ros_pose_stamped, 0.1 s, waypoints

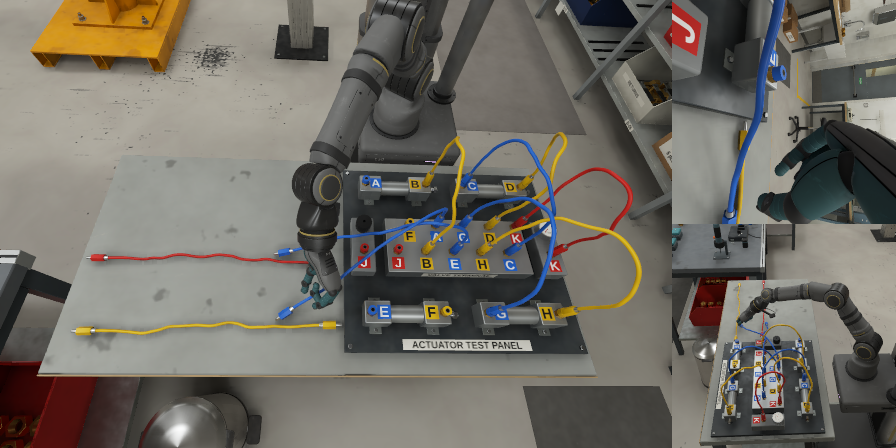R 620 -216 899, 32 -42 -85, 79 61 0, 12, tips 13 22 105, 13 57 106, 6 37 62. Base. Camera 758 -197 1482, -45 4 -89, -2 100 5
pose: {position: {x: 0.6205, y: -0.2163, z: 0.8994}, orientation: {x: 0.425, y: 0.863, z: -0.122, w: 0.245}}
gripper: {position: 0.0124}
thumb: {thumb_x: 0.0129, thumb_y: 0.0218, thumb_z: 0.1047}
index: {index_x: 0.0129, index_y: 0.0567, index_z: 0.1055}
middle: {middle_x: 0.0057, middle_y: 0.0369, middle_z: 0.0619}
base: {forward: 0.0000, left: 0.0000, turn_left: 0.000}

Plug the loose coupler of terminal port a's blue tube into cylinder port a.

pose: {position: {x: 0.6257, y: -0.2460, z: 0.8707}, orientation: {x: 0.458, y: 0.831, z: -0.154, w: 0.275}}
thumb: {thumb_x: 0.0124, thumb_y: 0.0213, thumb_z: 0.1047}
index: {index_x: 0.0126, index_y: 0.0571, index_z: 0.1055}
middle: {middle_x: 0.0056, middle_y: 0.0371, middle_z: 0.0619}
base: {forward: 0.0003, left: -0.0005, turn_left: 0.000}
